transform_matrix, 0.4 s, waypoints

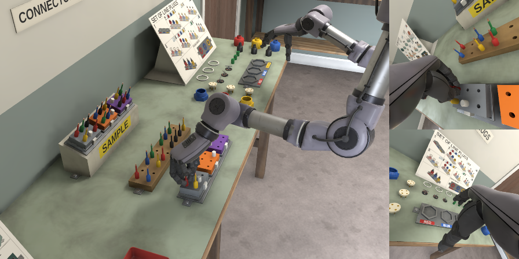R 514 -233 142, 23 0 -97, 97 -10 23, 96, tips 15 -12 123, 26 105 124, 5 106 125, -16 106 122, -40 102 103. L 421 508 53, -16 14 -98, -65 -76 0, 2, tips 14 -38 124, 21 -54 125, 5 -55 125, -12 -43 56, -28 -40 51. Base. Camera -78 1185 786, 47 -68 -56, -82 -57 0
right matrix: 0.093 0.969 0.229 0.514 0.995 -0.096 0.002 -0.233 0.024 0.228 -0.973 0.142; gripper: 0.096; thumb: 0.015 -0.012 0.123; index: 0.026 0.105 0.124; middle: 0.005 0.106 0.125; ring: -0.016 0.106 0.122; little: -0.040 0.102 0.103
left matrix: 0.748 -0.645 -0.157 0.421 -0.631 -0.764 0.137 0.508 -0.208 -0.004 -0.978 0.053; gripper: 0.002; thumb: 0.014 -0.038 0.124; index: 0.021 -0.054 0.125; middle: 0.005 -0.055 0.125; ring: -0.012 -0.043 0.056; little: -0.028 -0.040 0.051
base: 0.000 0.000 0.000

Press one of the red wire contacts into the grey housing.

right matrix: 0.093 0.970 0.225 0.514 0.995 -0.097 0.007 -0.233 0.028 0.223 -0.974 0.142
left matrix: 0.741 -0.654 -0.156 0.421 -0.639 -0.757 0.137 0.508 -0.208 -0.002 -0.978 0.049; gripper: 0.005; thumb: 0.014 -0.036 0.124; index: 0.021 -0.055 0.125; middle: 0.005 -0.056 0.125; ring: -0.012 -0.042 0.056; little: -0.027 -0.040 0.051
